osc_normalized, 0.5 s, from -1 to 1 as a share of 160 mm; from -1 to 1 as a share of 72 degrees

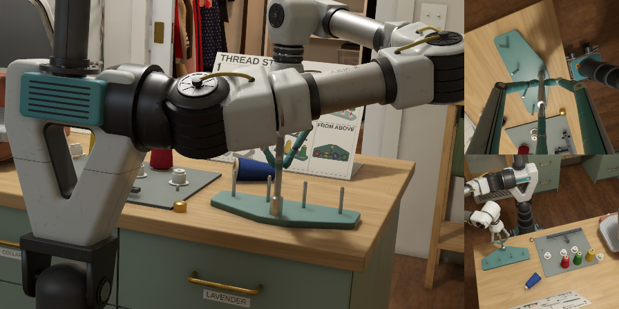R 416 -238 1025, 0 0 -100, -65 76 0, 12, tips 0 -12 199, 11 6 199, -11 7 199. Base. Camera -1018 -604 1414, 92 30 -25, 32 -94 6

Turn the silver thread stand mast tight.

[0.000, 0.000, 0.000, -0.002, -0.002, 0.007, 0.80, 0.000, -0.022, 0.002, 0.011, 0.007, 0.002, -0.012, 0.008, 0.002, 0.000, 0.000, 0.000]
